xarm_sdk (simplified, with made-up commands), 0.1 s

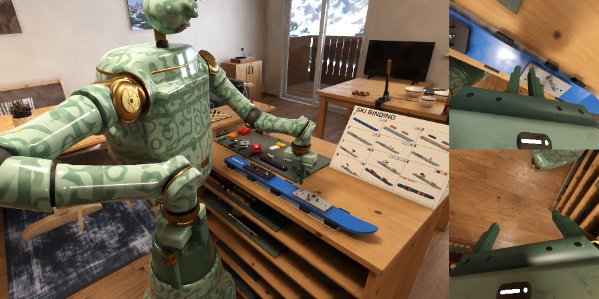R 282 -372 175, 1 0 -100, -1 100 0, 110. L 443 178 81, 1 0 -100, 97 -22 1, 17. Base. Camera 529 -735 653, -35 83 -44, 93 37 -4
right.set_servo_cartesian([282.5, -371.8, 174.9, -180.0, 0.7, -179.5])
right.set_gripper_position(850)
left.set_servo_cartesian([443.4, 178.0, 81.5, 179.7, 0.1, 77.0])
left.set_gripper_position(130)
base.move(0.0, 0.0, 0.0)

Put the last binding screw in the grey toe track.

right.set_servo_cartesian([282.3, -371.4, 175.1, -179.9, 0.7, -179.5])
left.set_servo_cartesian([421.1, 221.5, 81.7, 180.2, 0.3, 80.1])
base.move(0.1, -0.1, 0.0)
